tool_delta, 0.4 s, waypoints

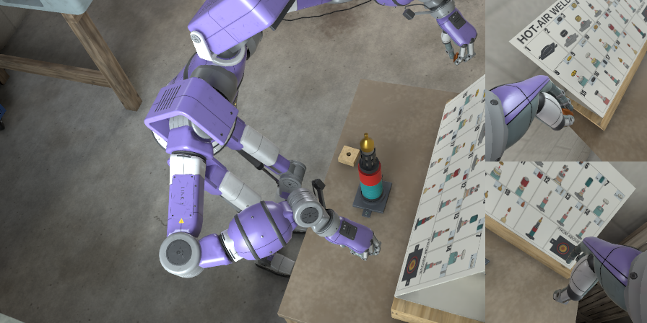R -32 1342 575, 0 100 0, 93 0 -36, 43, tips 15 7 124, 15 86 125, 7 44 75, -10 40 66. L 287 1299 1085, 4 100 -3, -65 5 76, 8, tips 16 -33 124, 24 -55 125, 6 -57 125, -10 -42 56. Base. Camera 1527, -20 82 53, 97 23 0

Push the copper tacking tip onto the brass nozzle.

R500500500500500500501t499500500i500500501m500500499r500501499 L577525424500502514492t501488497i499506498m500506497r500500500 B500500500
